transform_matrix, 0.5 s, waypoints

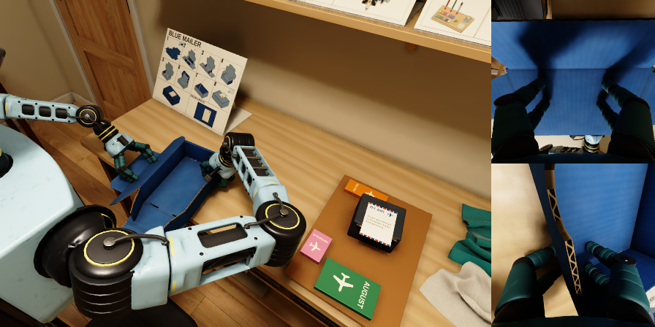R 494 -37 28, 1 47 -88, -2 88 47, 31, tips 18 -22 131, 19 25 132, -19 24 133, -19 -20 130. L 370 167 38, 12 -66 -74, 99 17 1, 79, tips 17 49 132, 19 -47 131, -19 -45 131, -19 45 131. Base. Camera 41 -484 743, 56 40 -72, 59 -81 2
right matrix: -1.000 -0.021 0.006 0.494 -0.016 0.884 0.467 -0.037 -0.015 0.467 -0.884 0.028; gripper: 0.031; thumb: 0.018 -0.022 0.131; index: 0.019 0.025 0.132; middle: -0.019 0.024 0.133; ring: -0.019 -0.020 0.130
left matrix: -0.117 0.985 0.124 0.370 0.735 0.170 -0.656 0.167 -0.668 0.014 -0.744 0.038; gripper: 0.079; thumb: 0.017 0.049 0.132; index: 0.019 -0.047 0.131; middle: -0.019 -0.045 0.131; ring: -0.019 0.045 0.131
base: 0.000 0.000 0.000

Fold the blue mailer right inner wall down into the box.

right matrix: -1.000 -0.013 0.010 0.493 -0.008 0.905 0.426 -0.033 -0.014 0.426 -0.905 0.027; gripper: 0.014; thumb: 0.019 -0.003 0.124; index: 0.019 0.017 0.133; middle: -0.019 0.016 0.130; ring: -0.019 -0.010 0.127
left matrix: -0.110 0.987 0.117 0.371 0.722 0.160 -0.673 0.167 -0.683 0.010 -0.730 0.046; gripper: 0.064; index: 0.019 -0.041 0.133; middle: -0.019 -0.046 0.131; ring: -0.019 0.046 0.131
base: 0.000 0.000 0.001
